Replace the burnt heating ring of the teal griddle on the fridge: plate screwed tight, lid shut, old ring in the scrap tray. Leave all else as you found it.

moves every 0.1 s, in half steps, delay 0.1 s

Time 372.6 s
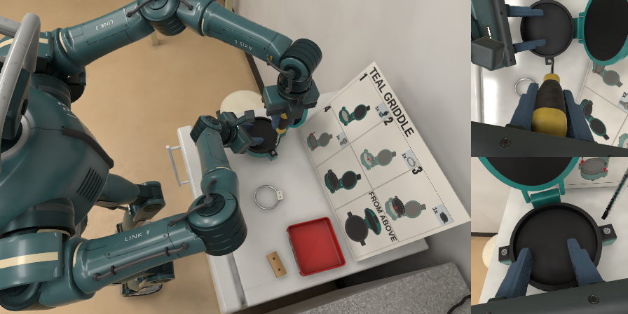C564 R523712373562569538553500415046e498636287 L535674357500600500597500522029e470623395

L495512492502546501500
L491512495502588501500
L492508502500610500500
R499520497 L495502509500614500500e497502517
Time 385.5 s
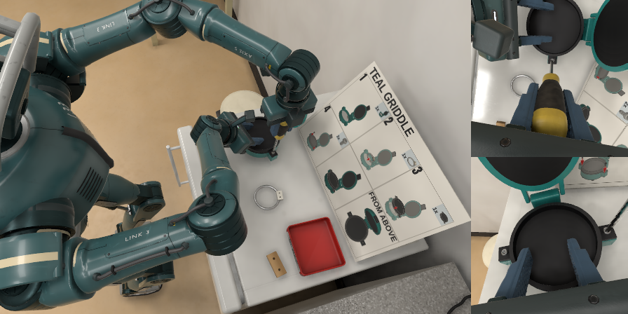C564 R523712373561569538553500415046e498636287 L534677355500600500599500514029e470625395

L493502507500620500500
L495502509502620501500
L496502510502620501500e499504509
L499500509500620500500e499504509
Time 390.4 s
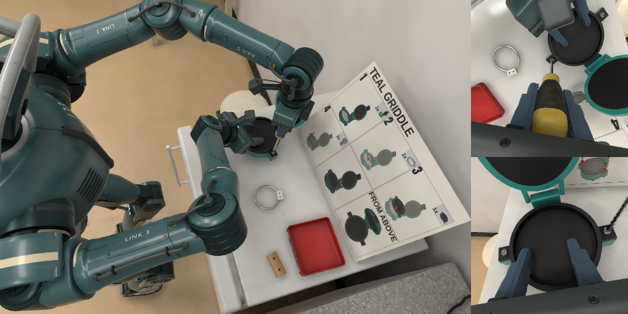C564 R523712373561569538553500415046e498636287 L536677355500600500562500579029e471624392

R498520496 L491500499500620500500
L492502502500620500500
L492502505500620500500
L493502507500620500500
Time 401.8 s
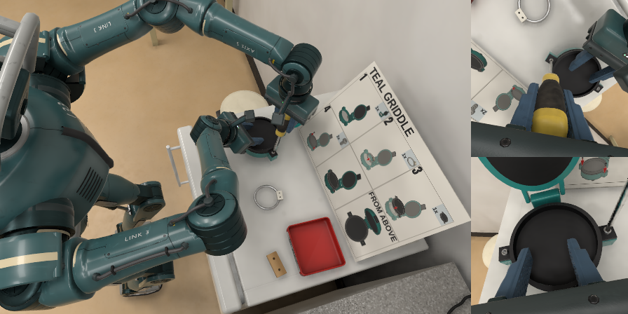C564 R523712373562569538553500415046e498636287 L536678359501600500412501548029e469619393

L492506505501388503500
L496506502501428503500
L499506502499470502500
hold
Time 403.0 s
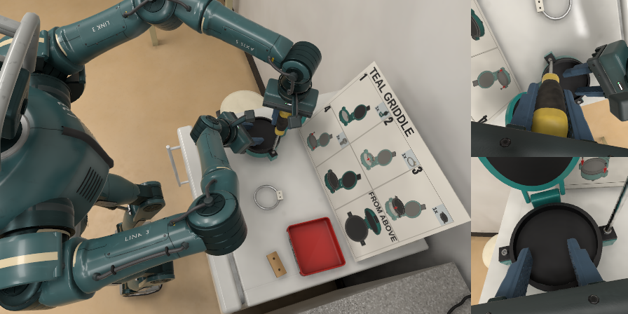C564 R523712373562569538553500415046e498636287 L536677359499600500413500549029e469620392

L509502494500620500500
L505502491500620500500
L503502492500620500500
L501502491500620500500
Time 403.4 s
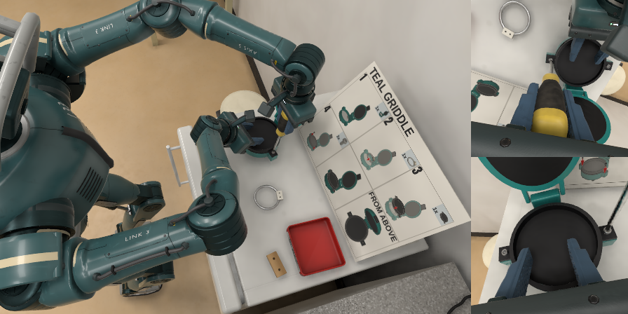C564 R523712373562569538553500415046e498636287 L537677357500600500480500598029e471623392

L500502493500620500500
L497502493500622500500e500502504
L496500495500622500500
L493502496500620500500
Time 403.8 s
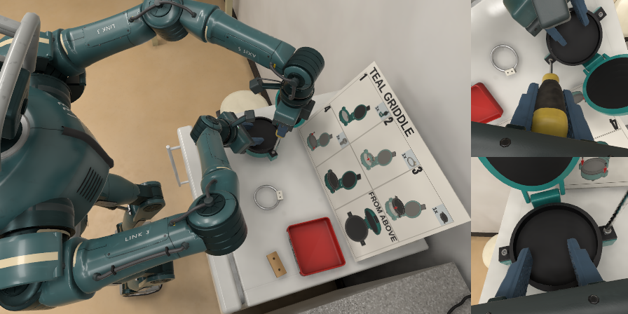C564 R523712373562569538553500415046e498636287 L537677356500600500563500578029e471625392

L492502497500620500500
L493502500500620500500
R498520496 L494502501500620500500
L493502503500620500500
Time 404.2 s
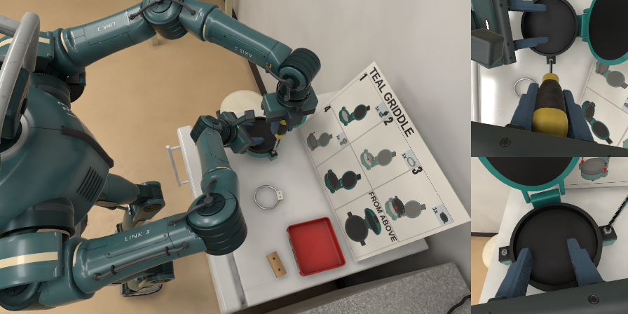C564 R523712373561569538553500415046e498636287 L534677355500600500600500492029e471626395

L494500506500620500500
L495500509500620500500
L497502508502620501500e497504508
L497504508502620501500e499502506
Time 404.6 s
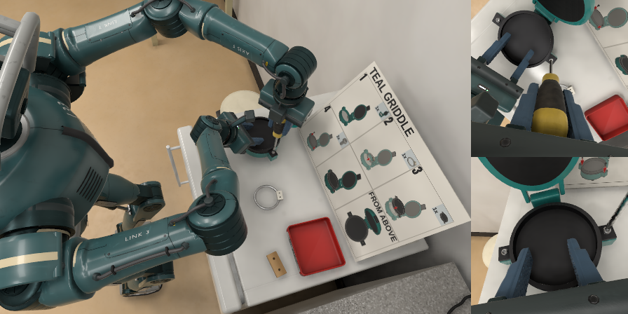C564 R523712373561569538553500415046e498636287 L533677356500600500558500419029e471628398

L499502509500614500500
L502504508500574500500
L502506504
L503510499
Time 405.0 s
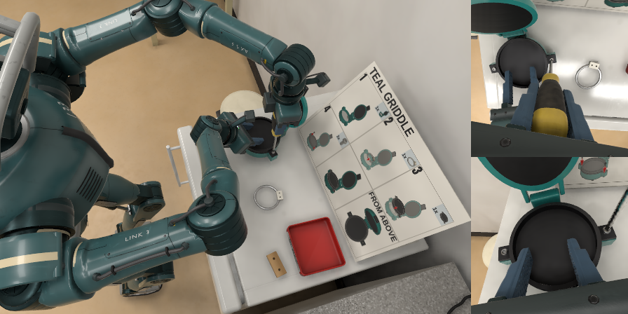C564 R523712373561569538553500415046e498636287 L533678358500600500508500400029e471629400

L500514500
R498522499
hold
hold
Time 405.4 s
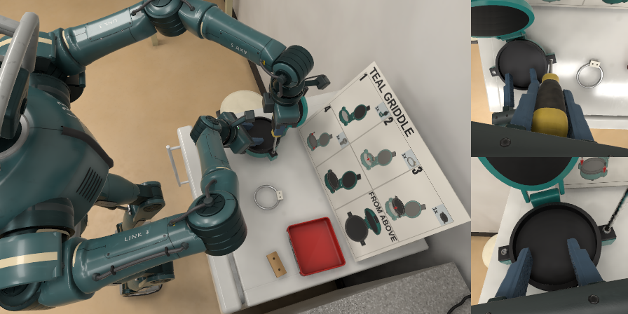C564 R523712373562569538553500415046e498636287 L533678357501600500508500400029e470629400

L504510498501452503500
L506510494498404503500
L507510493499380502500
L507510493499378502500
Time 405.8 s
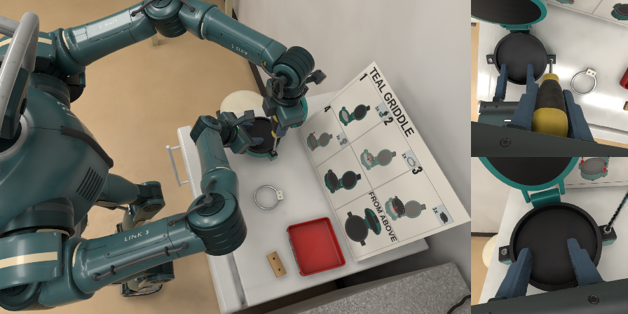C564 R523712373562569538553500415046e498636287 L533678356500600500549500413029e471628398

L510510495499378502500
L512508496499378502500e501490484
L511510497499376502500
L513510498500376500500
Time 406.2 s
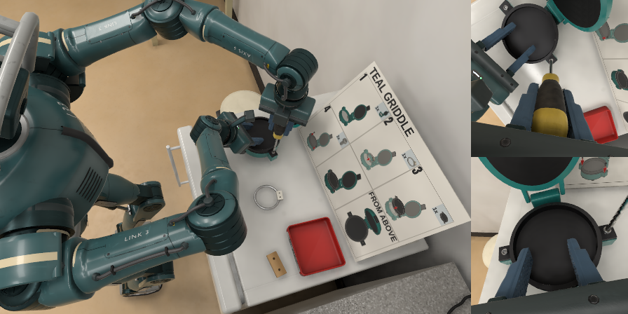C564 R523712373562569538553500415046e498636287 L534678355500600500598500481029e471626395

L513508501500378500500
L512508503499378502500
L512508507500378500500
L510508506500378500500
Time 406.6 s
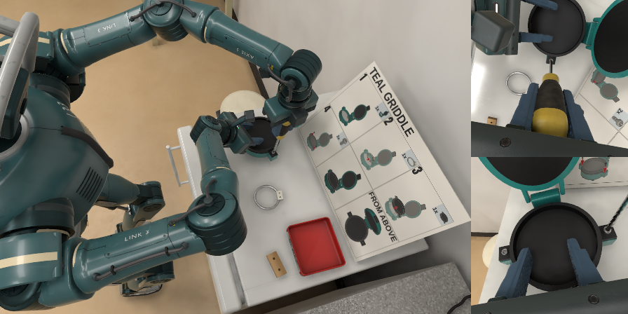C564 R523712373562569538553500415046e498636287 L536678355500600499578501563029e471626393

L509508508500378500500
L508508510500376500500e496488495
L505508510499376502500
L503508511501378503500
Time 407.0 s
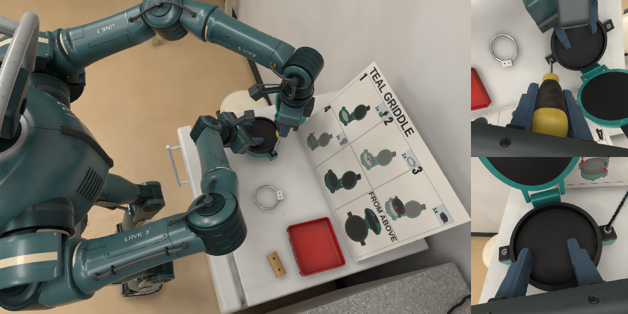C564 R523712373562569538553500415046e498636287 L537678357500600499502501600029e471624392

L501508510502378501500
L499508509502378501500
L496508510499378502500
L496508510499378502500
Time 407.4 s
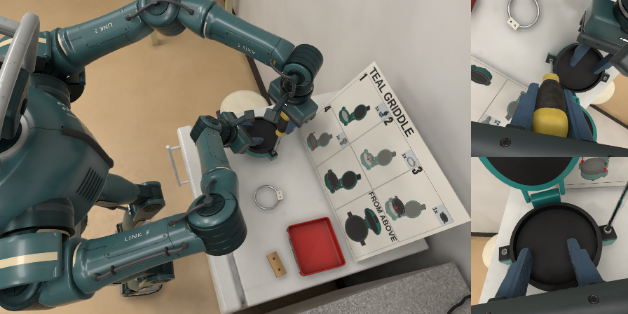C564 R523712373562569538553500415046e498636287 L537678358500600500425500566029e470621393

L494508506499378502500e491478499
L495506504501384503500
L497500501502424501500
L500494500502478501500
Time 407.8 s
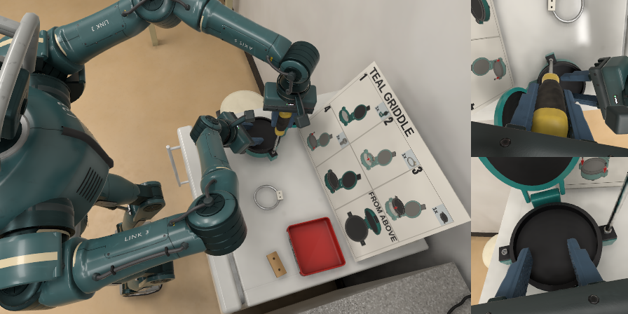C564 R523712373562569538553500415046e498636287 L535678359500600500401500487029e468617392

L504492500500542500500
L509494501500592500500
L513500498500614500500
L510502495500620500500
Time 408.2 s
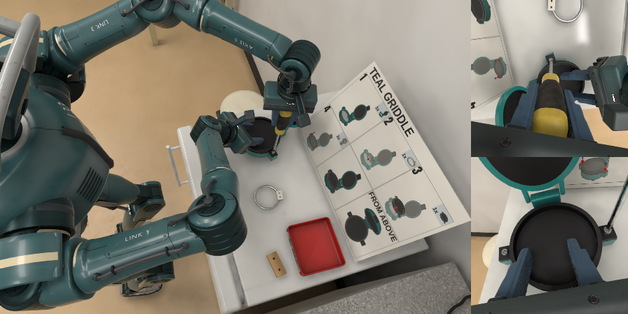C564 R523712373562569538553500415046e498636287 L536677359500600500404500528029e469620392

L509502494500620500500
L507502493501620498500
L505502491501620498500
L503502492500620500500
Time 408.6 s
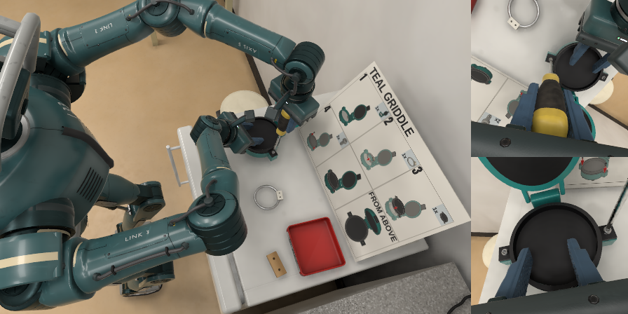C564 R523712373562569538553500415046e498636287 L537677358500600500460500591029e470623392

L501502494500620500500
L500502493500622500500
L497502493500622500500e501502503
L496502495500620500500
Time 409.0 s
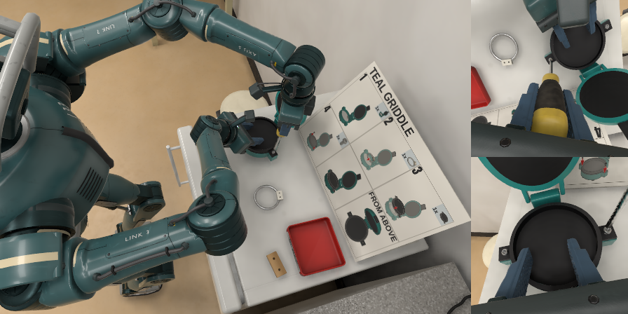C564 R523712373562569538553500415046e498636287 L537677356500600500544500590029e471625392

L495500497500620500500
L493502496500620500500
L494502499500620500500
L492502502500620500500
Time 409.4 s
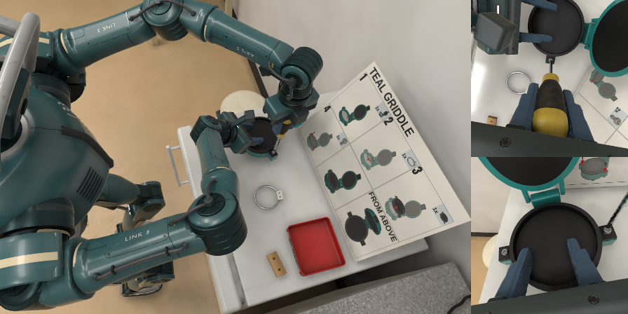C564 R523712373562569538553500415046e498636287 L535677355500600500597500524029e471626394

L492502505500620500500
L494502506500620500500
L496502507500620500500
L497502508500620500500e498504511
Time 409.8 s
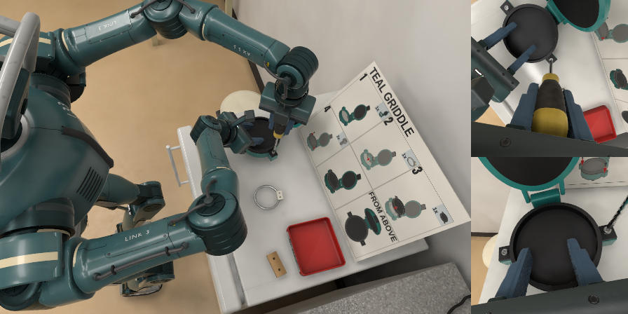C564 R523712373562569538553500415046e498636287 L533677356500600500575500433029e471628397

L498502511502620501500e497502508
L501502510500614500500e497504508
L500510507500574500500
L501516503
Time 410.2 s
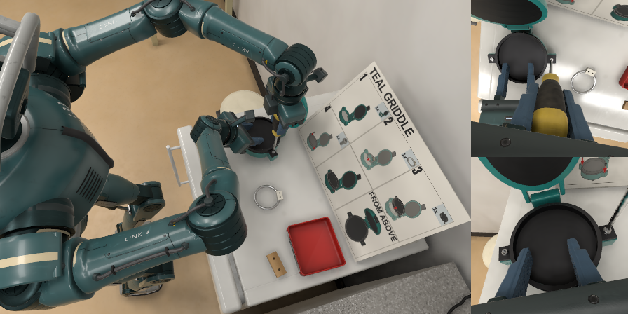C564 R523712373562569538553500415046e498636287 L533677357500600499513499401029e470629399

L502512501
hold
hold
L504508498502452501500
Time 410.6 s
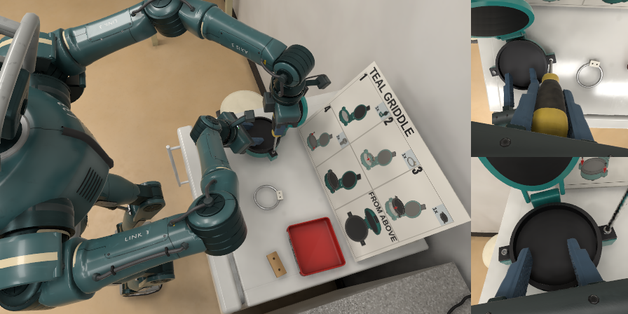C564 R523712373562569538553500415046e498636287 L533678357500600499508499400029e470629400

L504510493501404503500
R499520497 L505510491499380502500
L507510493499378502500
R499522497 L510510495499376502500
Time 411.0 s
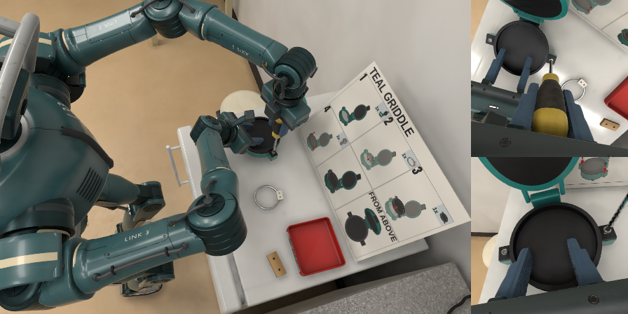C564 R523712373561569538553500415046e498636287 L534678356500600500581500441029e471628397

L510510495499376502500
L511510497500378500500
L512510500500378500500e502488485
L513508501499376502500
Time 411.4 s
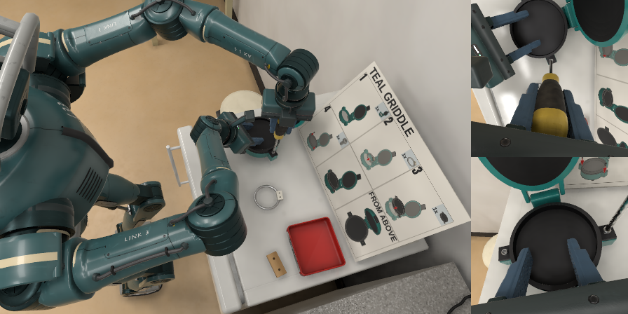C564 R523712373562569538553500415046e498636287 L535678355500600499597500524029e471626395

L512510503499376502500
L511508505502378501500
L510508506500378500500
L508508510499376502500
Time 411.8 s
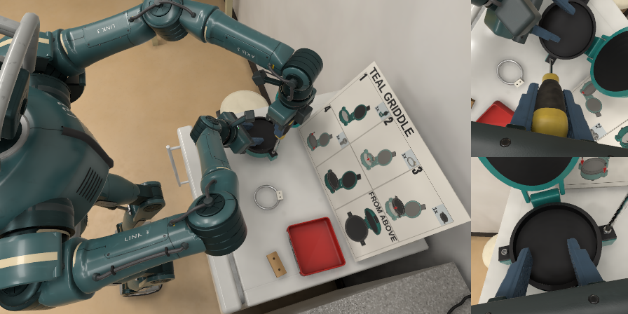C564 R523712373562569538553500415046e498636287 L537678356500600500554500584029e471625392

L507508511499376502500
L505508510501378503500
L504508509502378501500
L501508510502378501500e494484499
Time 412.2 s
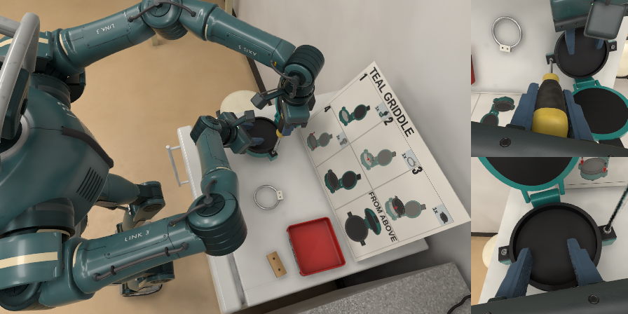C564 R523712373562569538553500415046e498636287 L537678357500600500470500595029e471624392

L498508511499378502500
L496508510499378502500
L496508507501376503500
L495508504501376503500
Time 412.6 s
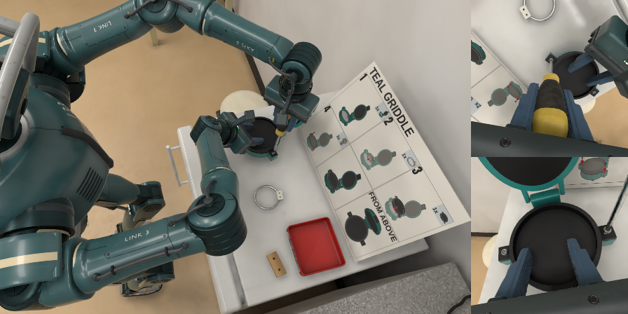C564 R523712373562569538553500415046e498636287 L536678359500600499408501539029e469620393

L493506503501384503500
L496500502500426500500
L501492503500478500500
L506492501500542500500
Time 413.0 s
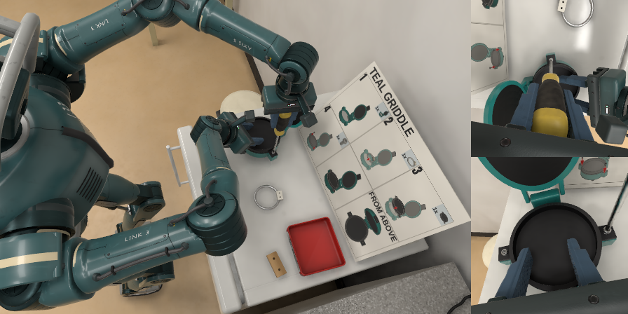C564 R523712373562569538553500415046e498636287 L535677360500600500401500487029e468618393

L510496499500590500500
L511502497502614501500
L510502495500620500500
L509502494500622500500e505510491
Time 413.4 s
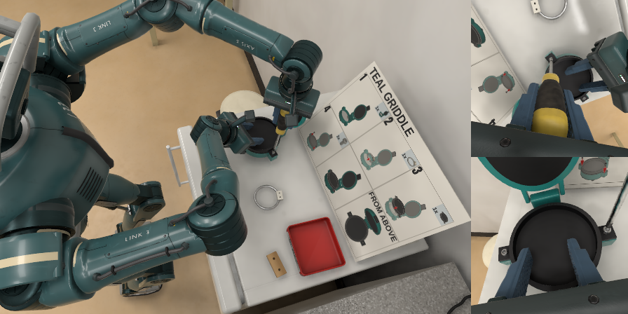C564 R523712373562569538553500415046e498636287 L537677359500600500418500557029e470621393

L507502493501620498500
L505500491501620498500
L503502492500620500500
L501502494500620500500
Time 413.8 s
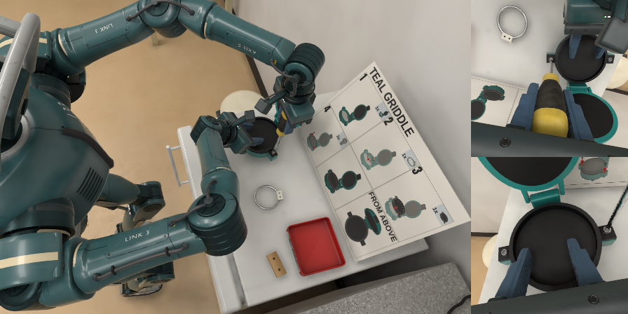C564 R523712373562569538553500415046e498636287 L537676357500600500491500600029e471623392

L500502493500620500500
L497502493500622500500
L495502492500622500500
L495502497500620500500
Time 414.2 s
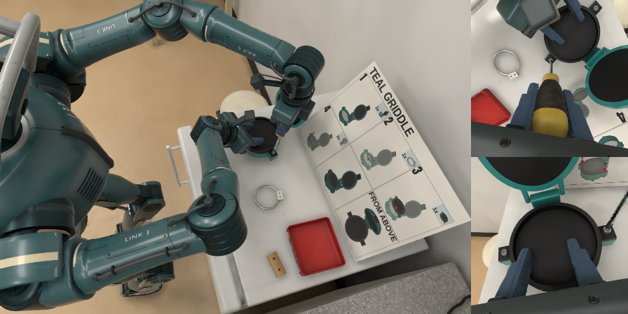C564 R523712373562569538553500415046e498636287 L536676355500600500571500571029e471625392

L494502499500620500500
L493502500500620500500
L493502500500620500500e497502512
L493502503500620500500
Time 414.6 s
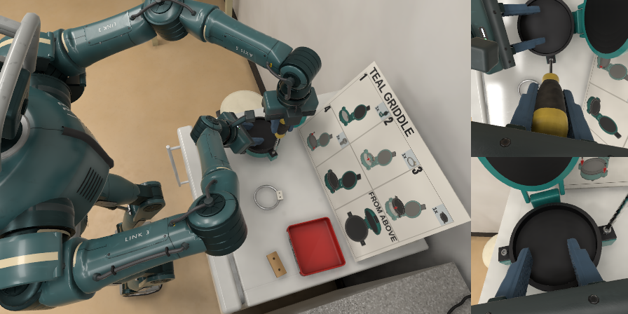C564 R523712373562569538553500415046e498636287 L535677355500600500600500492029e471627395

L494500506500620500500
L495500509500620500500
L496502510501620498500
L499502509500620500500
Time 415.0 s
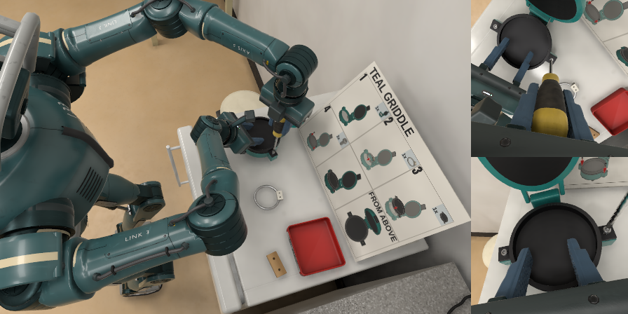C564 R523712373562569538553500415046e498636287 L533677357500600500549500413029e471628398

L499504509502614501500
L501510506502572501500
L503516502500528500500
L502512501
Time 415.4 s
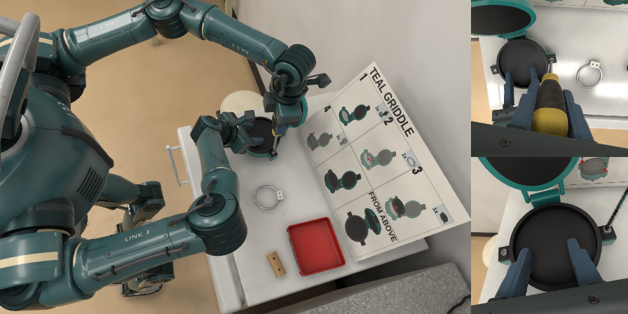C564 R523712373562569538553500415046e498636287 L533678357500600500508500400029e471630399

L502508501
hold
hold
L504508498500452500500e501492494
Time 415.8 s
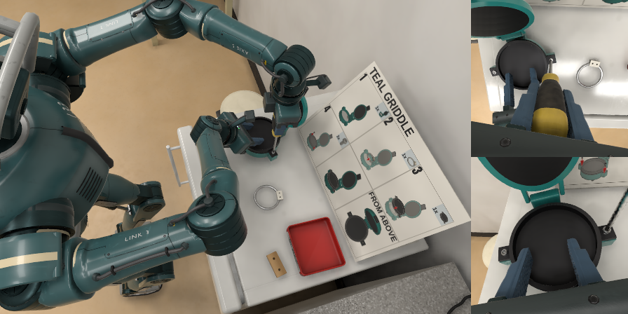C564 R523712373562569538553500415046e498636287 L533678357500600500511500401029e471630399

L504508493499402502500e499488490
L505508491499378502500
L507508493499376502500
L510508495499376502500
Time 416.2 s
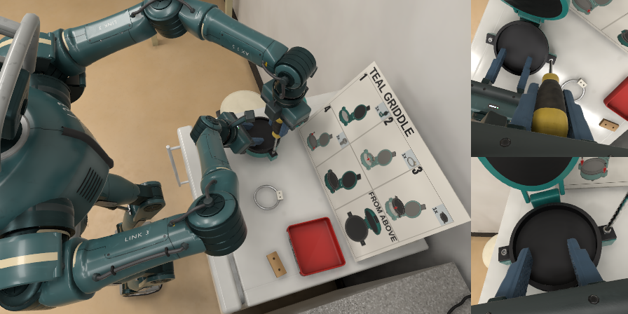C564 R523712373562569538553500415046e498636287 L534678356500600500582500442029e471628397

L510508495499376502500
L511508497500376500500
L512508500500376500500
L512508503499374502500
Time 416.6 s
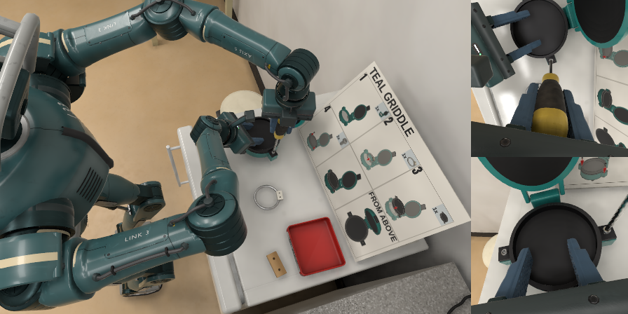C564 R523712373562569538553500415046e498636287 L535678355500600500599500515029e471627395

L514508504499374502500
L511508505502376501500e498490487
L510508506502376501500e496488491
L508508510500376500500e498488496
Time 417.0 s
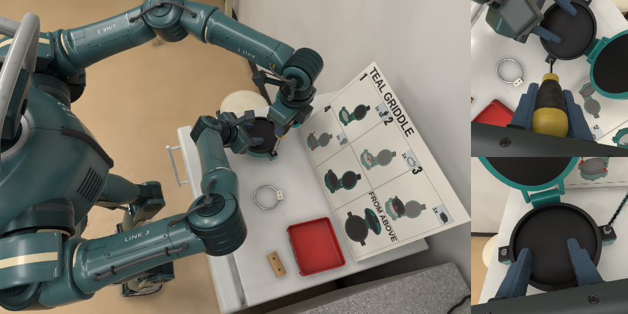C564 R523712373562569538553500415046e498636287 L537678356500600500541500591029e471625392

L507508511500376500500
L504508512500376500500
L503508511501376503500
L501508510501376503500
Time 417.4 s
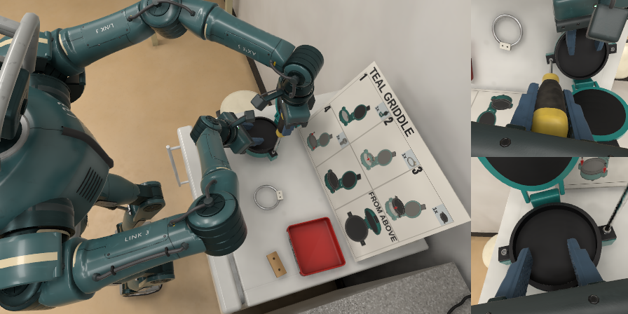C564 R523712373562569538553500415046e498636287 L537678358500600499466501594029e470623392

L499508509501374503500
L495508509500374500500
L495506509500376500500
L494506506501376503500
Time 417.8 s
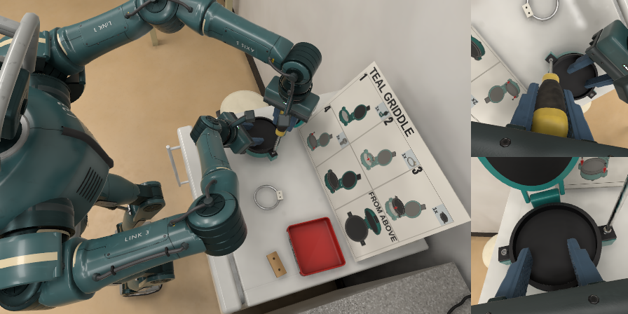C564 R523712373562569538553500415046e498636287 L536678359501600500403501523029e469620394

L493506503501376503500e493478493
L493506500499376502500
L493504500499384502500
L497498501499426502500
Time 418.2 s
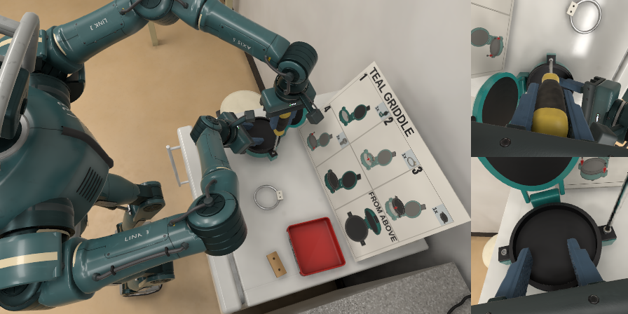C564 R523712373562569538553500415046e498636287 L534678359500600500418500443029e467616393

L500490500
L503480499500494500500
L502478501500502500500
L504484509500524500500
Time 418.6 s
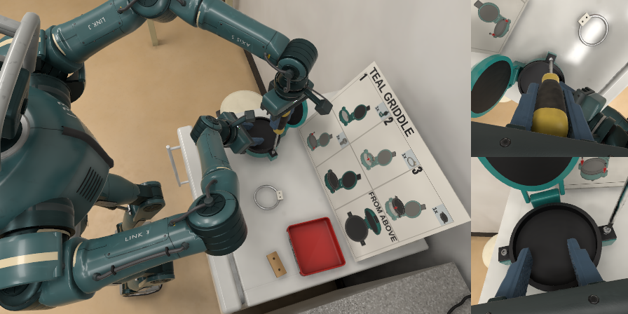C564 R523712373562569538553500415046e498636287 L534675359500600500421500439029e467614392

L503492518500550500500
L505496526500578500500
L506494532500598500500
L505494534502608501500
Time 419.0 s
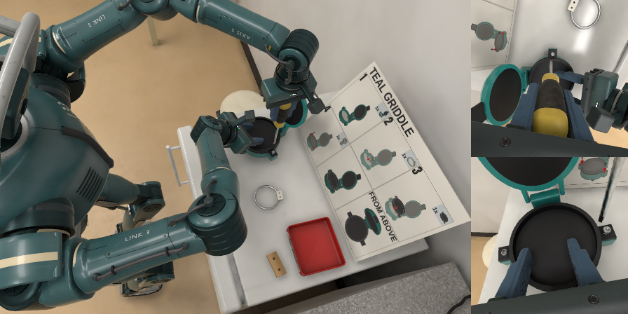C564 R523712373562569538553500415046e498636287 L535672365500600500400500496029e467616396

L503496533501612498500
L499498528501614498500
L497500524500616500500
L494502517502616501500e493504519
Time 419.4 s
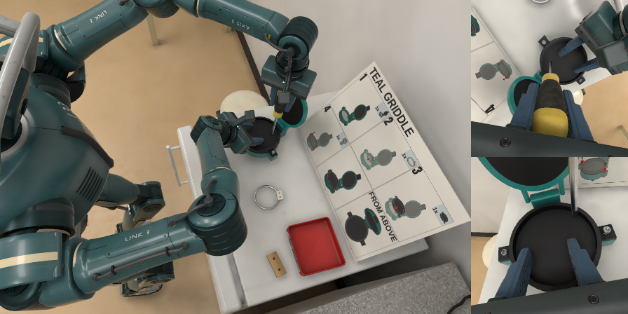C564 R523712373562569538553500415046e498636287 L534672370500600500422500563029e466618401

L494502517500616500500
L494500517500616500500
R498520499 L493502519500616500500
L492502516500614500500
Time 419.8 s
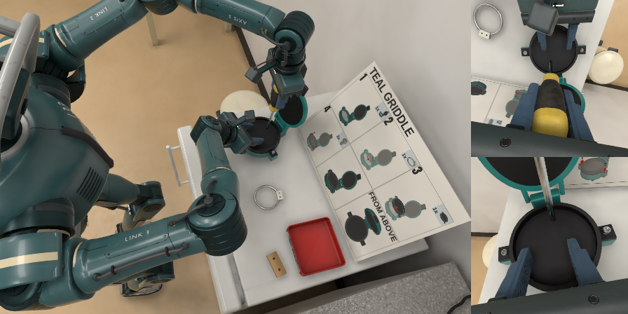C564 R523712373561569538553500415046e498636287 L532672373500600500495500600029e465620406

L492502516500614500500
L494502517500616500500
L494502517500616500500
L491502518500614500500e493504519
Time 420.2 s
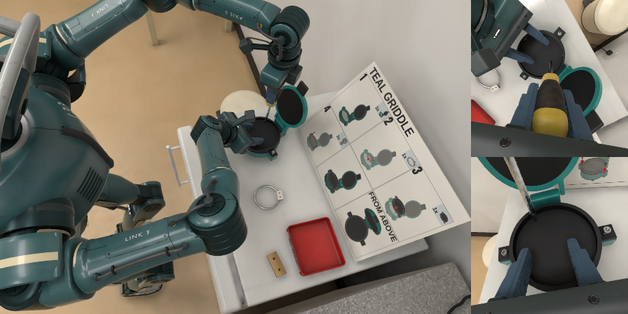C564 R523712373561569538553500415046e498636287 L531672377500600500570500571029e464622411

L492504516500616500500
L494502517500616500500
L492502516500616500500
L492502516500614500500
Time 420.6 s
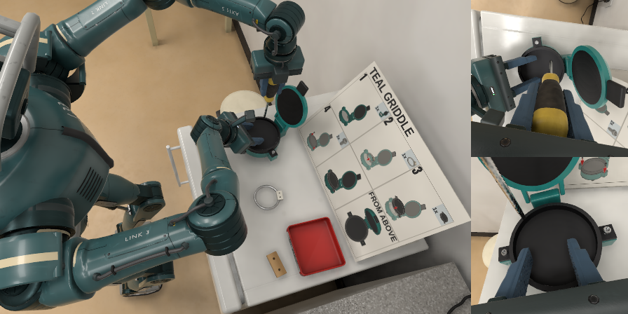C564 R523712373561569538553500415046e498636287 L529672380500600500600500496029e462624415

L491502518500614500500
L491504518500614500500
L487504518500614500500e487504520
L478510517503612499500
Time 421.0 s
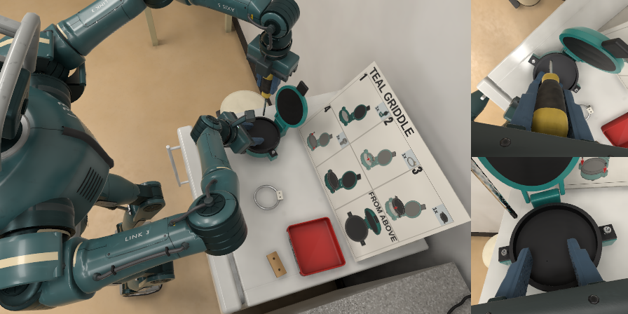C564 R523712373561569538553500415046e498636287 L525673384500600500557500418029e460626419

L472512515501610498500
L467514515500606500500
L466514514501598503500
L469514512502582501500
